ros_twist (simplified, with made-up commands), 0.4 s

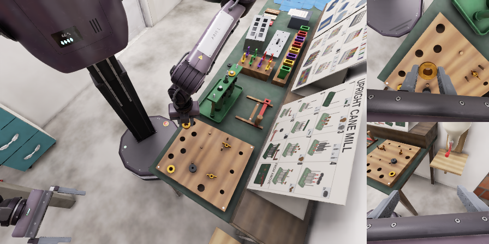R 462 -284 213, 47 67 -57, 82 -57 0, 110. L 346 173 132, 0 0 -100, 48 88 0, 35. Base. Camera 680 18 766, -47 20 -86, 53 84 -9

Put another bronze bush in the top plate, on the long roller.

right_twist: {linear: {x: 0.000, y: 0.001, z: 0.000}, angular: {x: 0.00, y: 0.00, z: 0.00}}
right_gripper: {position: 0.110}
left_twist: {linear: {x: -0.059, y: 0.193, z: 0.095}, angular: {x: 0.00, y: -0.01, z: -0.05}}
left_gripper: {position: 0.024}
cmd_vel: {linear: {x: 0.000, y: 0.000}, angular: {z: 0.000}}
